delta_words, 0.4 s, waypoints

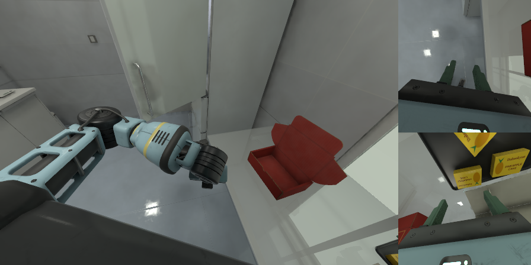R 626 503 53, -33 94 -3, 10 1 -99, 86. L 31 450 269, 3 92 39, 99 1 -10, 41. Base. Head 14 40. Camera 594, 0 65 76, 100 0 0

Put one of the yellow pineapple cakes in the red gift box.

R right 12 down 23 near 16 cw 2 tipright 3 L right 0 B500500500 E500500
